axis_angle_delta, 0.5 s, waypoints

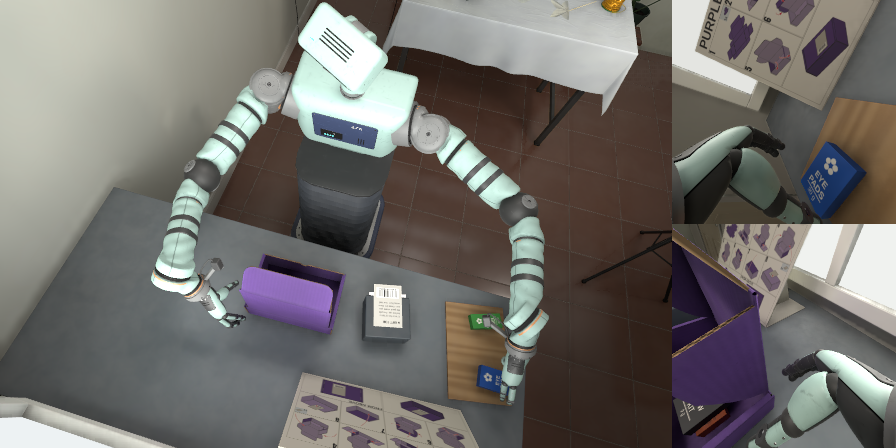R 656 -131 906, -49 34 -80, 83 44 -33, 79, tips 13 -7 104, 18 84 106, 4 85 105. L 646 567 885, 4 30 -95, -100 0 -4, 81, tips 13 8 104, 18 -87 105, 3 -87 105. Base. Camera 836 124 1863, -44 -7 -90, -27 96 6

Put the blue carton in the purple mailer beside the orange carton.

right position: 0.0 0.0 0.0; thumb: 0.0 0.0 0.0; index: 0.0 0.1 -0.1; middle: 0.0 0.0 0.0
left position: 0.0 0.0 -5.7; gripper: 6.2; thumb: -0.1 -1.1 0.1; index: 0.0 1.1 0.0; middle: 0.0 1.1 0.0
base: 0.0 0.0 0.0
